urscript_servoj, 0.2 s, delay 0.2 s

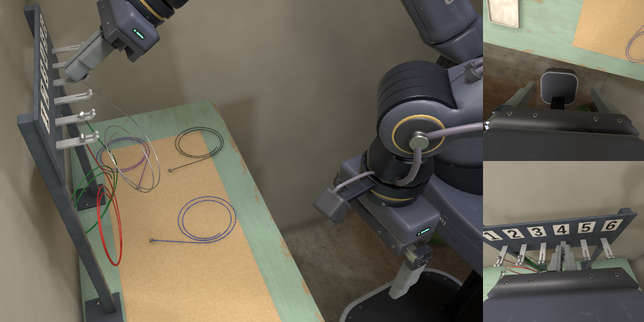R joints 26 28 31 70 -53 35 24, 696 -368 363, 80 -12 -59, -15 -99 0, 5. L joints -39 38 -6 85 -14 69 41, 445 -21 214, 0 0 -100, 0 -100 0, 110. Torso joints 527. Camera 728 180 671, -33 -64 -69, -89 46 0
servoj([0.4472, 0.4924, 0.5462, 1.2224, -0.9310, 0.6113, 0.4159]) # right
rq_move(244) # right
servoj([-0.6840, 0.6656, -0.1025, 1.4856, -0.2415, 1.2042, 0.7079]) # left
rq_move(0) # left
set_torso([0.527])

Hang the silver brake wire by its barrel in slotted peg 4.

servoj([0.4461, 0.4944, 0.5462, 1.2198, -0.9307, 0.6128, 0.4152]) # right
rq_move(216) # right
